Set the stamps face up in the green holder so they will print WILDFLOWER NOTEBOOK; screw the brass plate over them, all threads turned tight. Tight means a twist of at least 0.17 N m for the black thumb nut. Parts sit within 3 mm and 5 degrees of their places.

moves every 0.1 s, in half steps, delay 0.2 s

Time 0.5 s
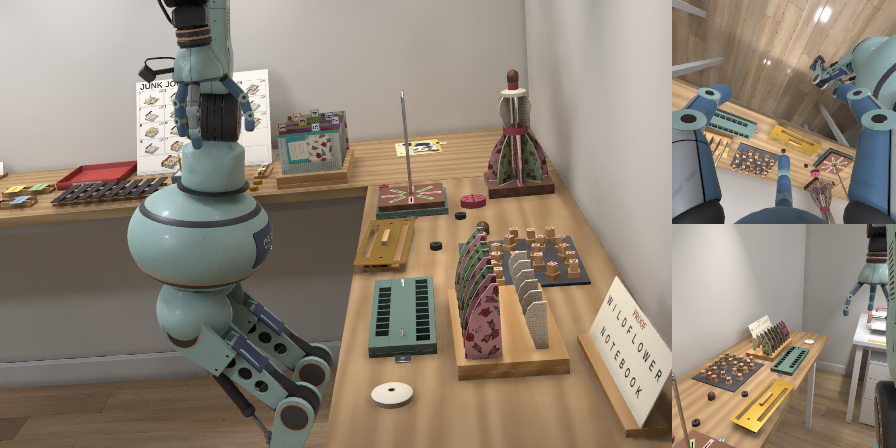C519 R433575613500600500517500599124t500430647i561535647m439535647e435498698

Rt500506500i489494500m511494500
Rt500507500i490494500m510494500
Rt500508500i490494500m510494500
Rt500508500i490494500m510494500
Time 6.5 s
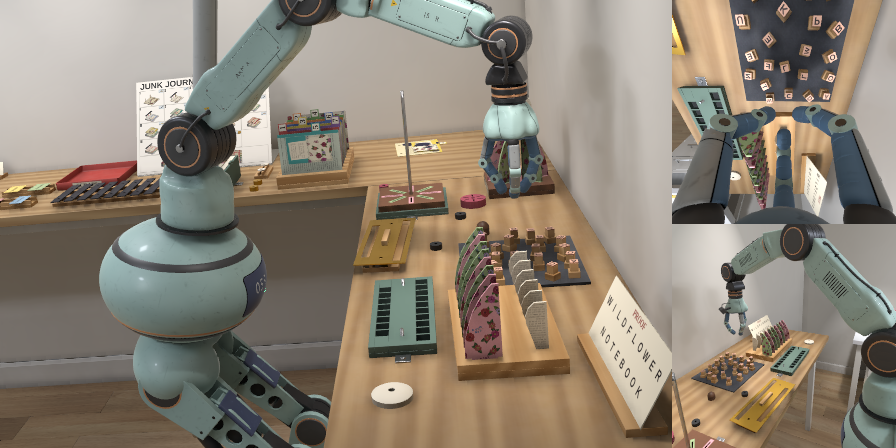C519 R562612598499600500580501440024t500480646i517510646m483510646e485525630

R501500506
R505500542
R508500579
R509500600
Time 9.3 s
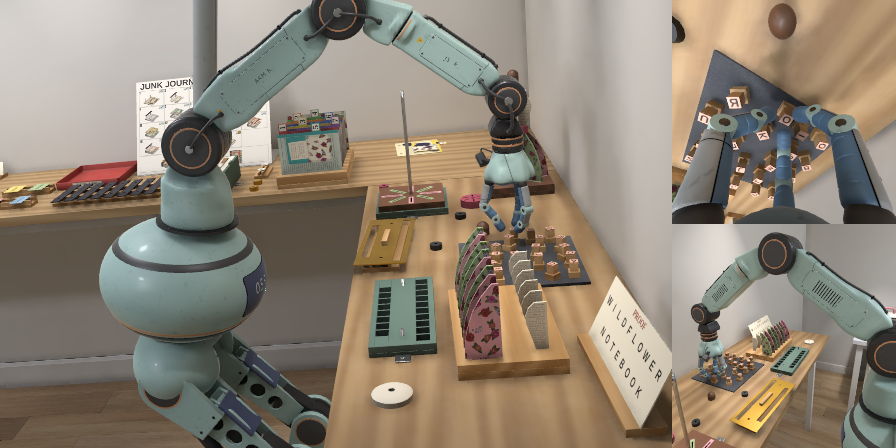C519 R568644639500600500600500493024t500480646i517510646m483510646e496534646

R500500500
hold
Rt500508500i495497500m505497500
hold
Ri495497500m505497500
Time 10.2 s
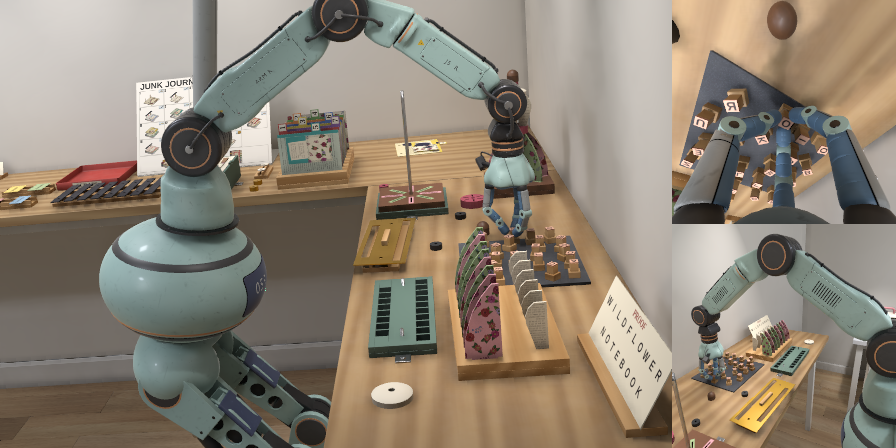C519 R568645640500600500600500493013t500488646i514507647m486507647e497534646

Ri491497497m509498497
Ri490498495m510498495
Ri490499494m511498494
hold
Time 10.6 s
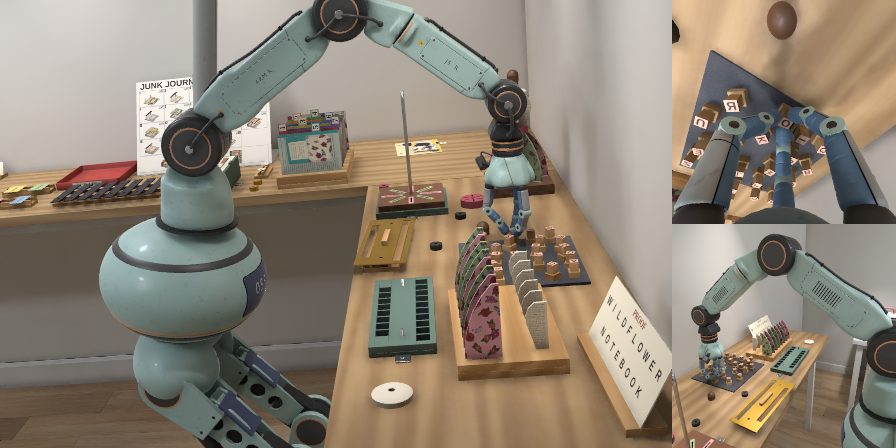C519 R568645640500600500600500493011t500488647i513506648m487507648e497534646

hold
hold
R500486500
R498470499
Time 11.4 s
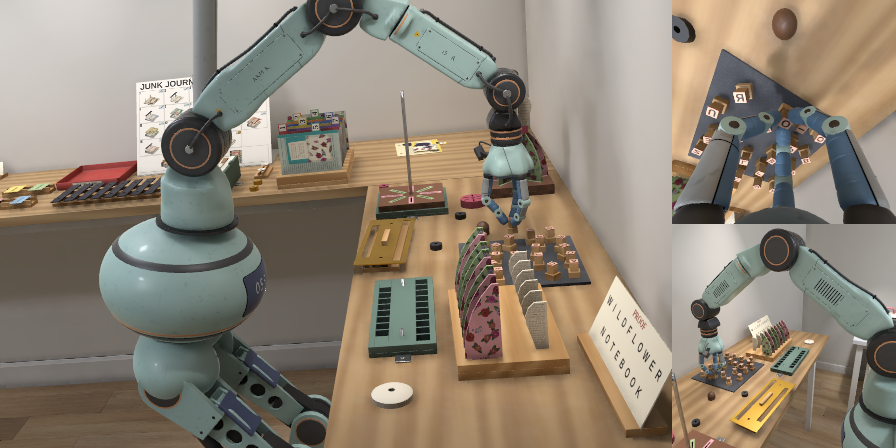C519 R568638639500600500600500494011t500488647i513507647m488506647e495532646

R423494433500460500500
R413498423500454500500
R413498417500452500500
R413500414499452502500
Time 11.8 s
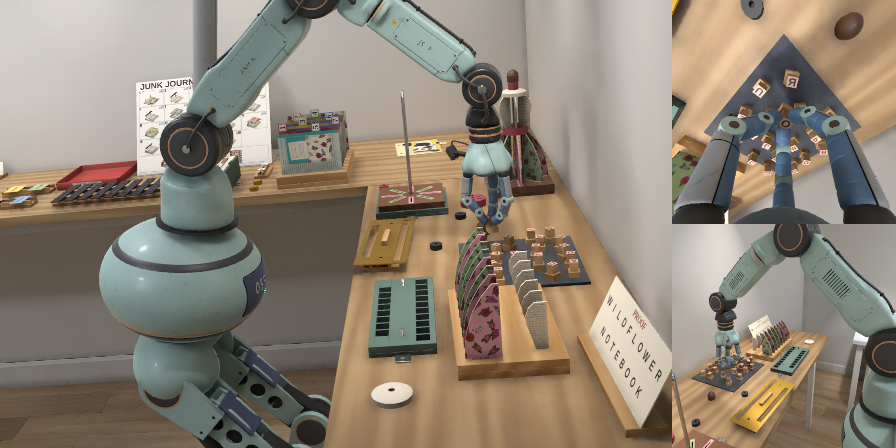C519 R556635630501600500599500514011t500488647i513507647m488506647e486523642

R415500411499452502500
R419500409499450502500
R420500408499450502500
R425500409499452502500
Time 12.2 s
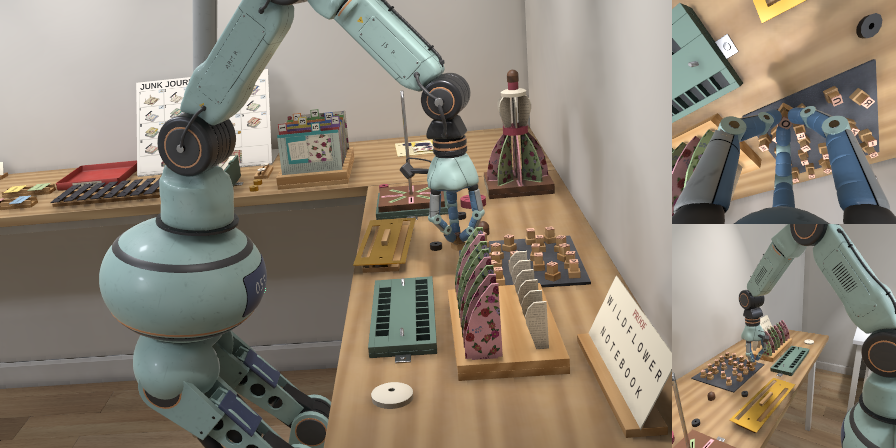C519 R535635609501600500585499552011t500488647i513507647m488506647e477515635

R427500403499450502500
R429500399500450500500
R432500399500452500500
R435500399499452502500
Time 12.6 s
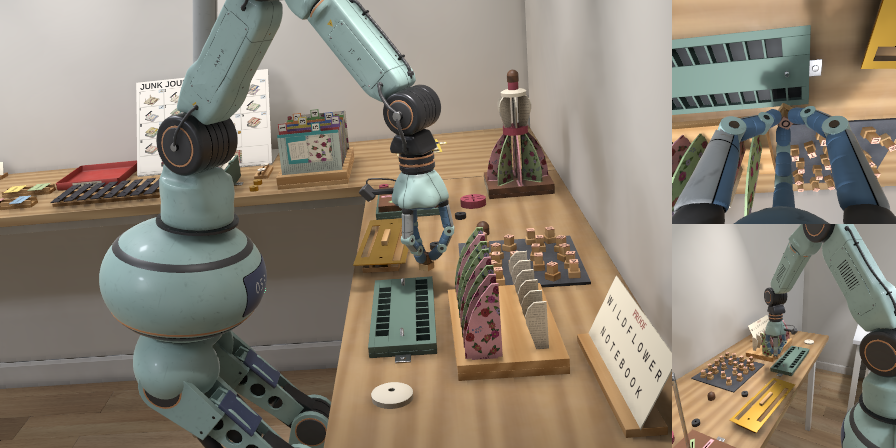C519 R521635591500600500565500576011t500488647i513507647m488506647e470513628

R438500396497450500500
R439502397497452500500
R451504411499460502500
R464510433499468502500
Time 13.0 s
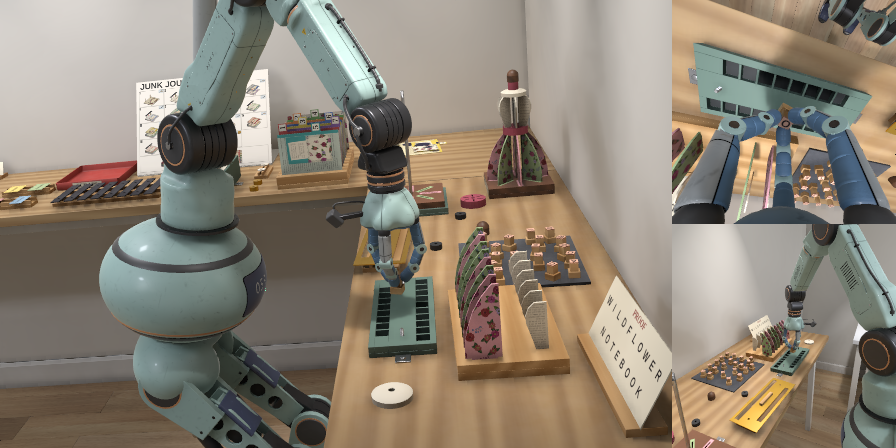C519 R506635569501600501533499594011t500488647i513507647m488506647e465514618

R482520462499482502500
R493524487
R498516499498498499500
hold
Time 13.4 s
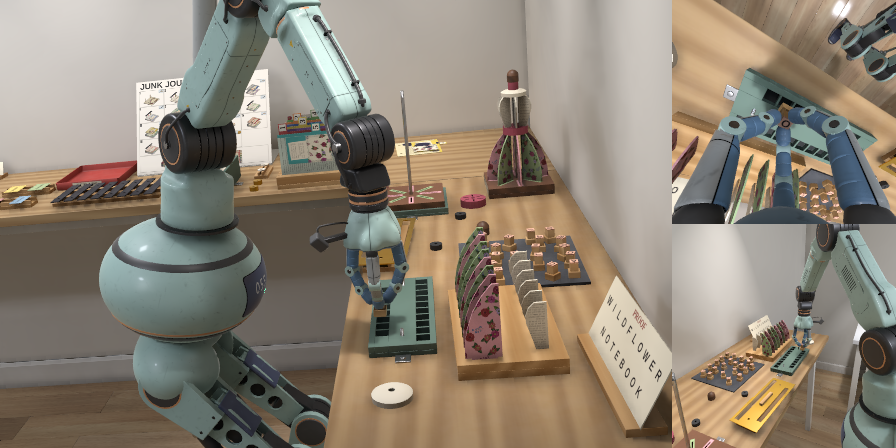C519 R498637554500600501511499599011t500488647i513507647m488506647e464518609

hold
R502500501
hold
hold
R499510502500498500500
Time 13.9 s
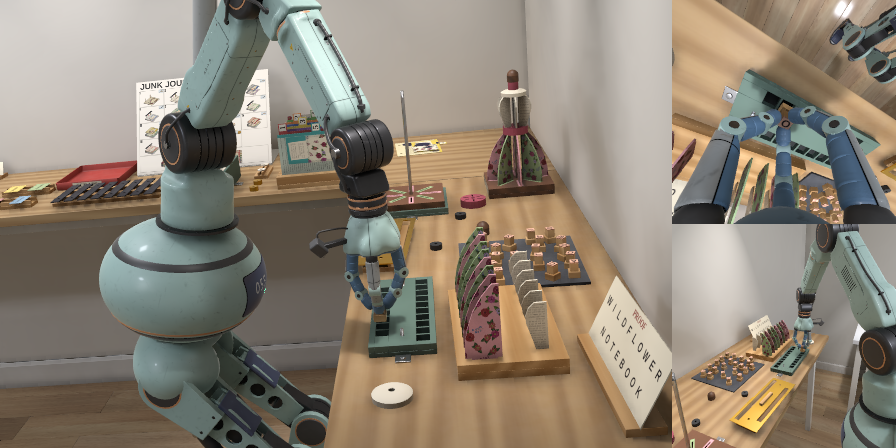C519 R498639554500600500510500600011t500488647i513507647m488506647e464518609

R499518502500496500500
R502518501500496500500
R504514501
R504512501
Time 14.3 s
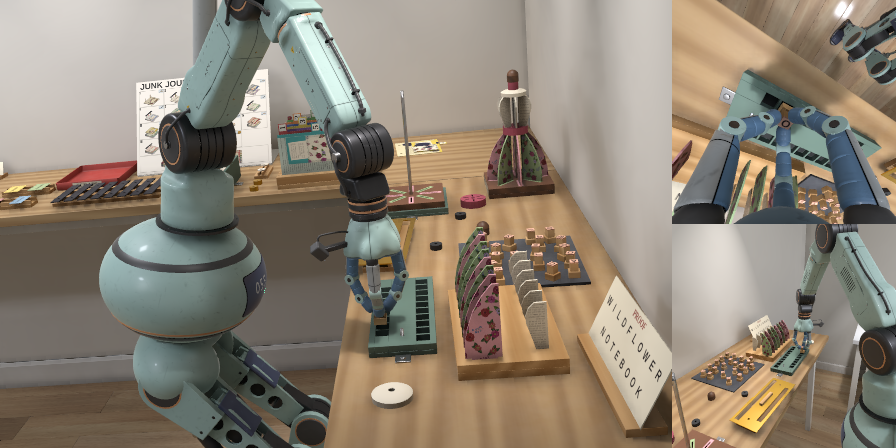C519 R498641554500600500508500600011t500488647i513507647m488506647e465519608

R500510500
R498510499
R498510499
R500508500
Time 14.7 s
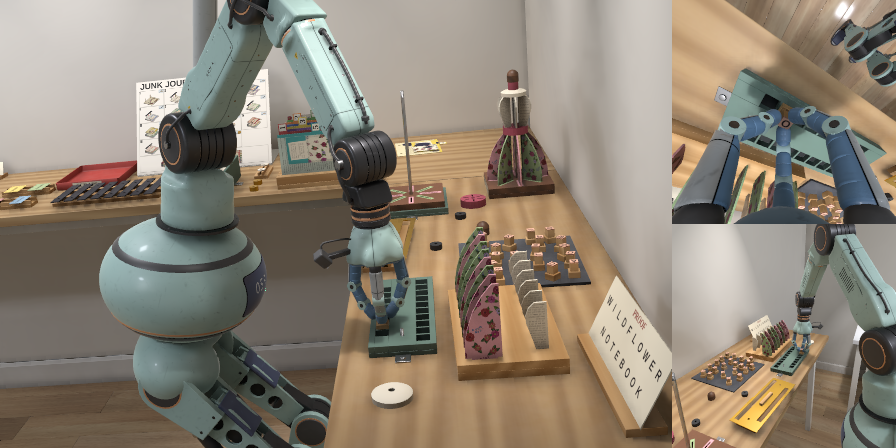C519 R498644554500600500507500600011t500488647i513507647m488506647e466521607

hold
hold
hold
Rt500488500i505503500m492505500
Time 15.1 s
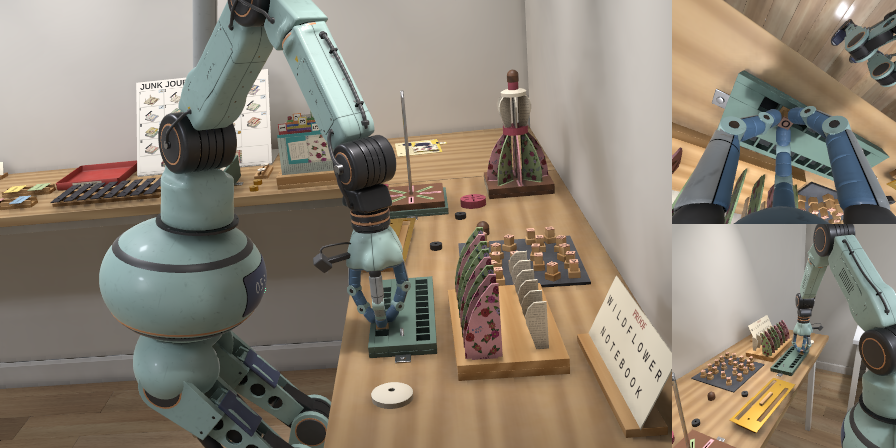C519 R498645554500600500507500600011t500488647i513507646m488506646e466521606

Rt500489498i508505500m492505499
Rt500487499i509505500m492505499
Rt500498500i506503500m495503500
Rt500503501i499500500m500500501
Ri496499500m503499501
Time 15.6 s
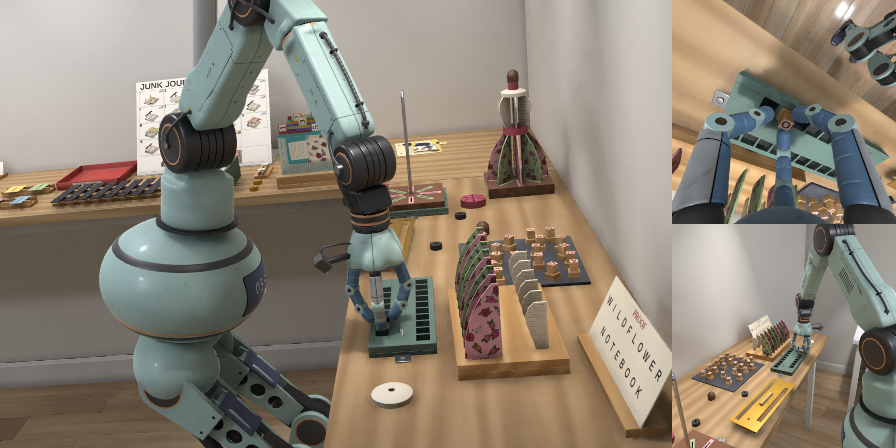C519 R498645554500600500507500600027t500477645i519510646m482510645e466521606

hold
Rt500502500i497499500
hold
hold
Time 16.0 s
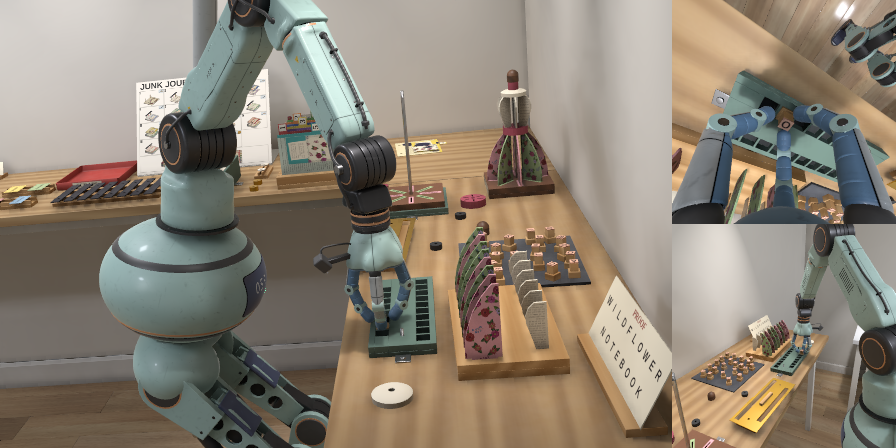C519 R498645554500600500507500600025t500480646i518510646m482510646e466521606

hold
R500486500
R500472503
R505464519500504500500
R511466540500510500500
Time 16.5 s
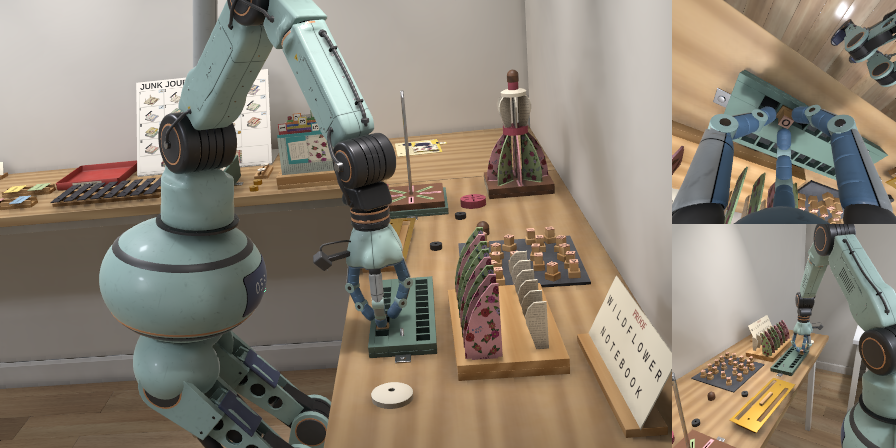C519 R498644554500600500507500600022t500481646i516510646m483510646e466521607

R526478573500520500500
R539492601502528501500
R551498608502532501500
R563500600500532500500
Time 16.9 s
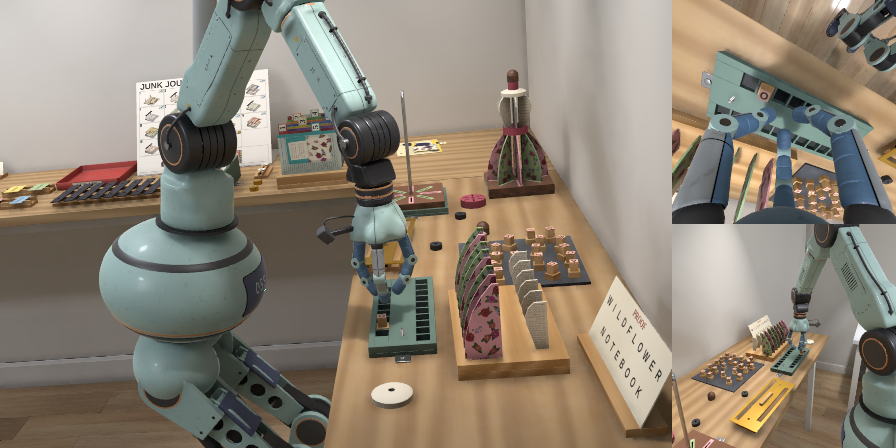C519 R502638566501600500518500598022t500481646i516510646m483510646e465515614

R573500587500532500500
R581502578503534500500
R593502570503534500500
R600500557503534500500
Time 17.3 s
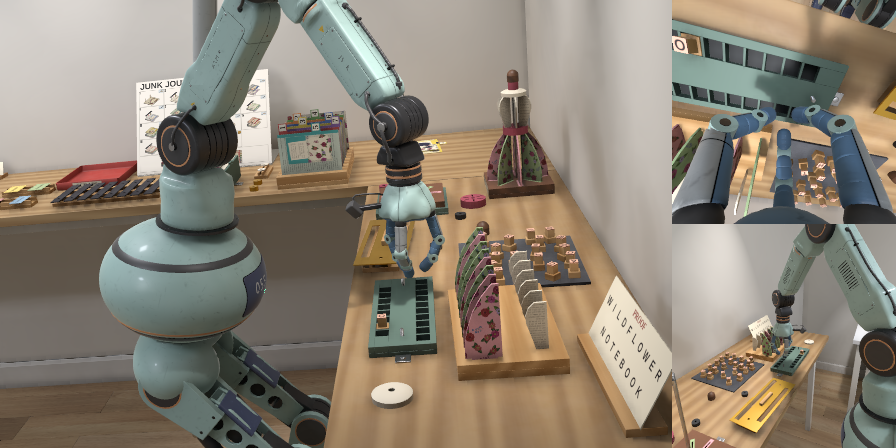C519 R517638586500600499541501591022t500481646i516510646m483510646e469513625

R612500546501534498500
R612504533500530500500
R588510522500524500500
R562516512501516498500
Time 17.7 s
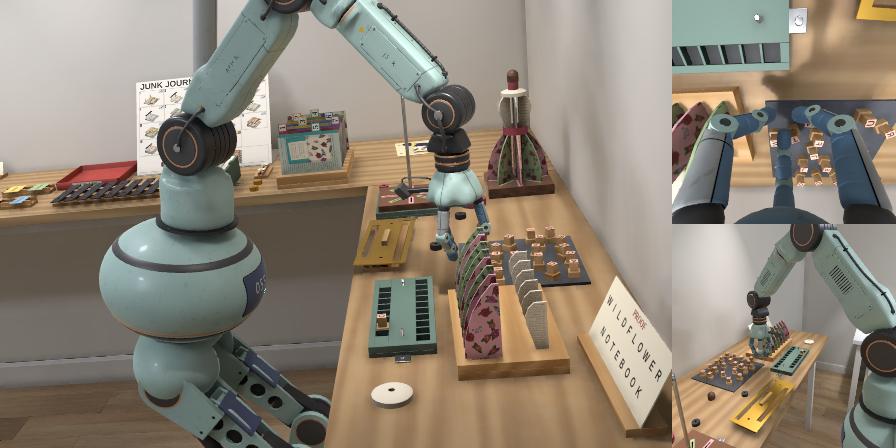C519 R539638598500600500562501578022t500481646i516510646m483510646e478519629

R530510504
R510504500500502497500
hold
hold
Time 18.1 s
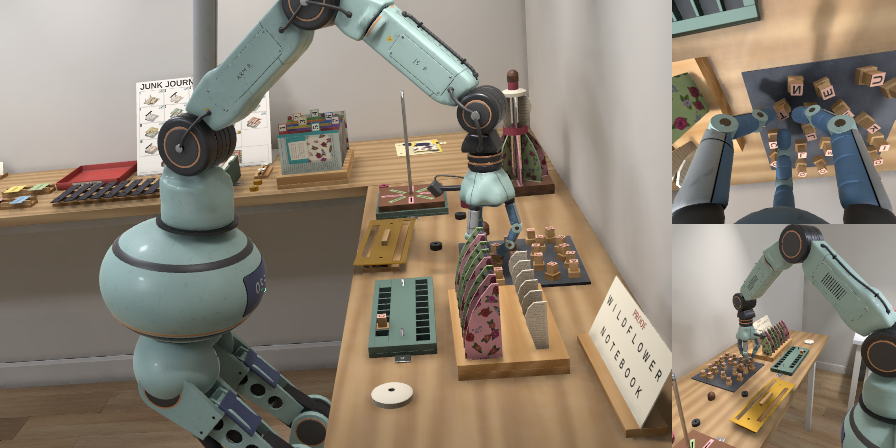C519 R550640600499600500570500572022t500481646i516510646m483510646e487527629

R500512500
R500524500
R500526500
R500520500
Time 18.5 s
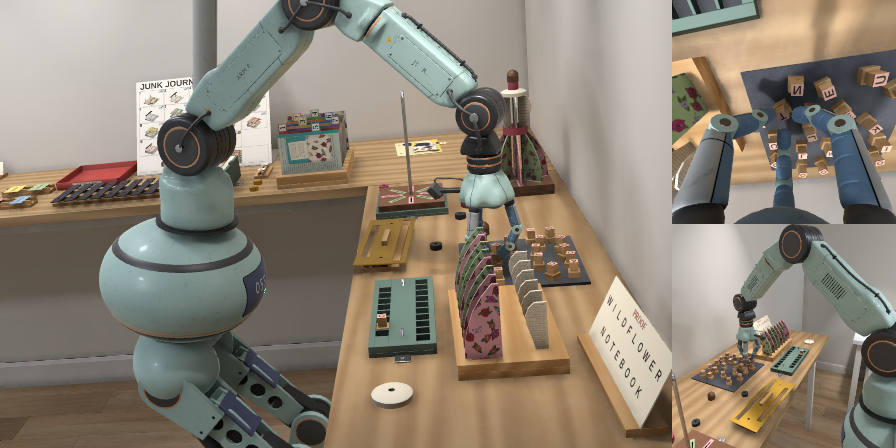C519 R550641600500600500570500571022t500481646i516510646m483510646e487527629

R500512500
hold
hold
hold
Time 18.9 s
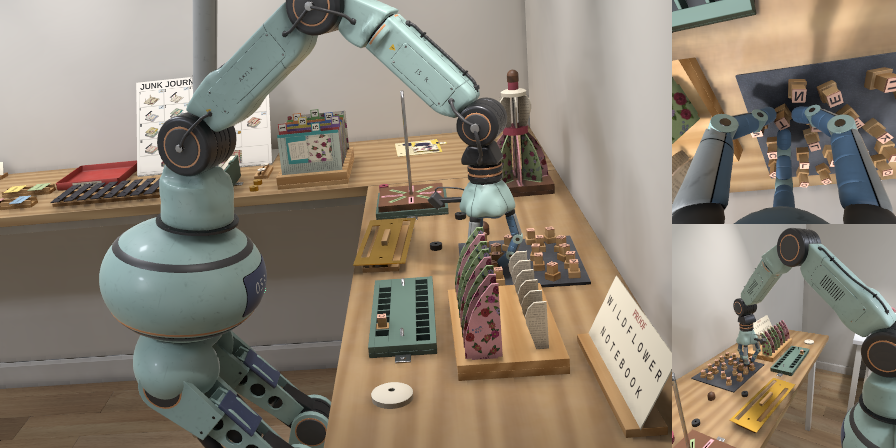C519 R551645600500600500570500572022t500481646i516510646m483510646e488529628

Rt500506500i494496500m505497500
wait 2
Rm504497500
Rt500503500m506496499
Rt500504499m508494498
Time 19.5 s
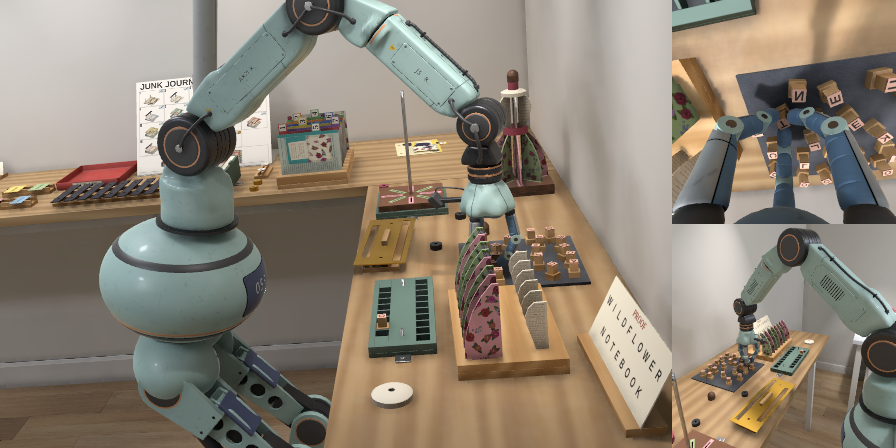C519 R551645600500600500570500572013t500485647i511506646m486509647e488529628

Rt500506499m509493497
Rt500507498i499500500m509492495
Rt500507497i498500501m509491494
hold
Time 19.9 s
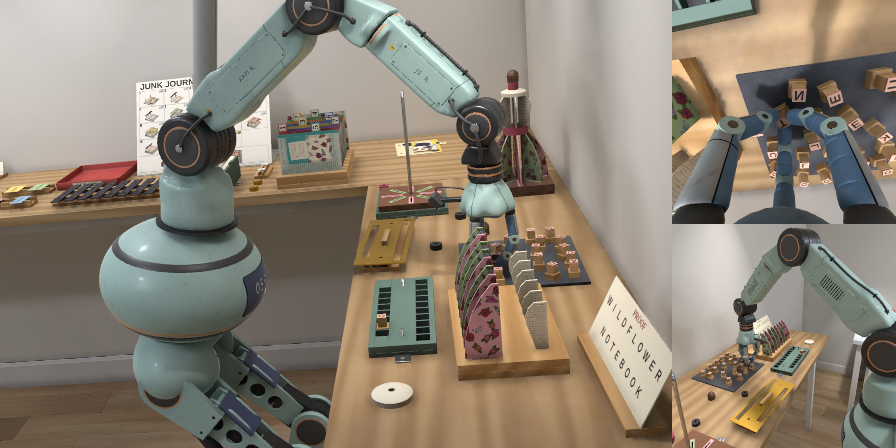C519 R551645600500600500570500572012t500486648i511506646m488508648e488529628

hold
R500486500
R498472499
R496456499
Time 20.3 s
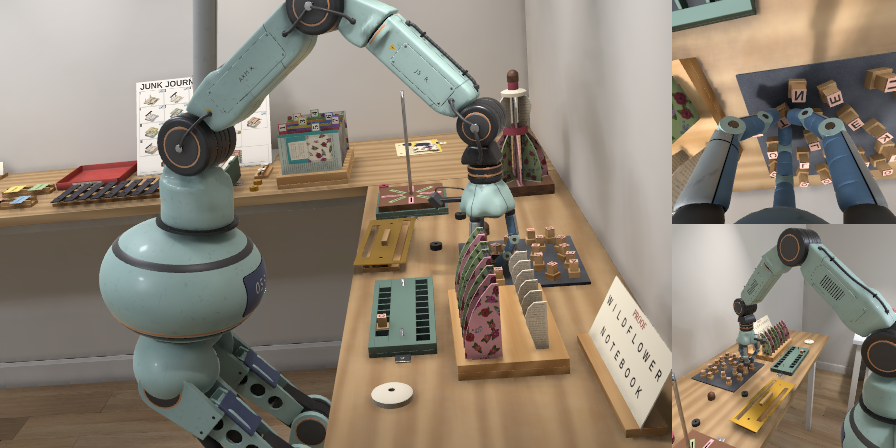C519 R551645600500600500570500572011t500486648i511507648m488508648e488529628

R484452500502502501500
R453464498502506501500
R419482492500512500500
R397492481500516500500
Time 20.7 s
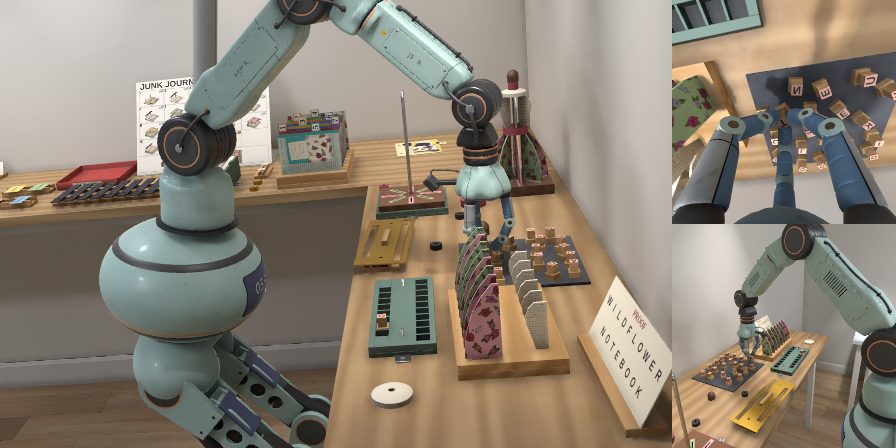C519 R549637600500600500570500571011t500486648i511507648m488508648e485524629

R390498471500518500500
R394500456499518502500
R405500446500518503500
R413500433500518503500
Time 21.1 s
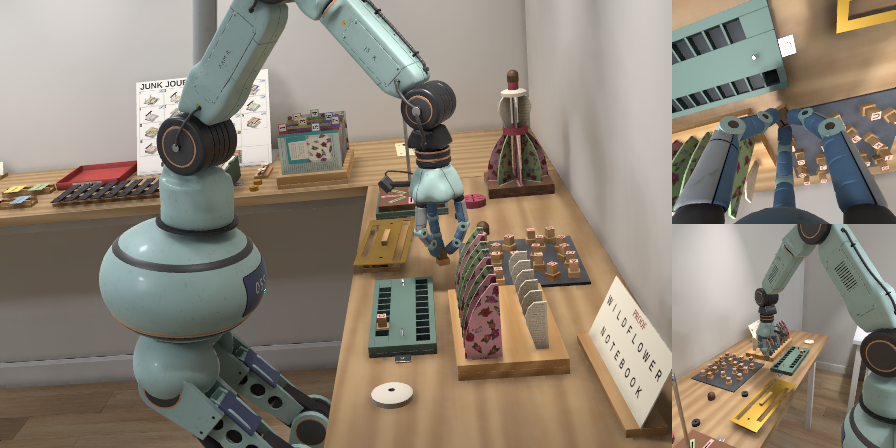C519 R526635595501600500579499562011t500486648i511507648m488508648e473514630

R420500420499518502500
R433500408499518502500
R442500400500518500500
R456506405500514500500
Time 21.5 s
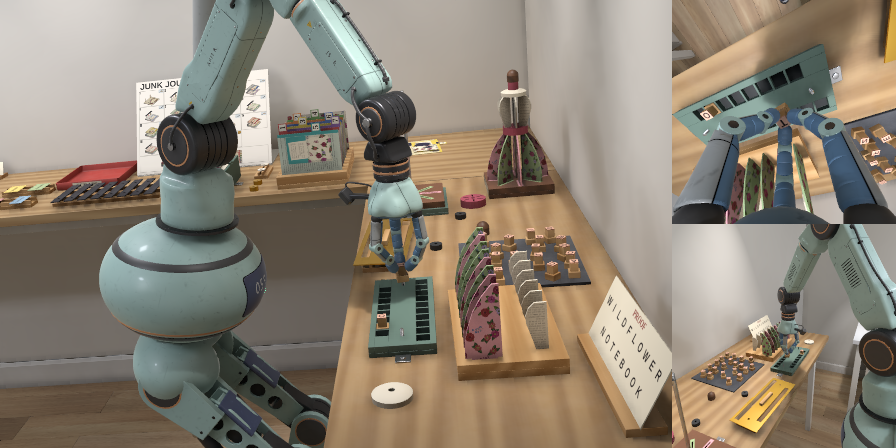C519 R507635580500600500586500551011t500486648i511507648m488508648e465511625

R471514425499510502500
R487522456499506502500
R495526483
R500516497
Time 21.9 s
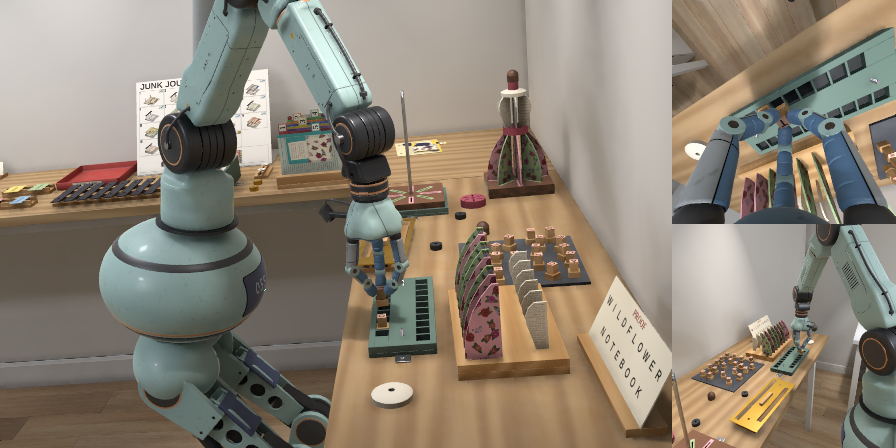C519 R499637562500600501591499542011t500486648i511507648m488508648e463514615

hold
R502500501
hold
R500502500500502500500
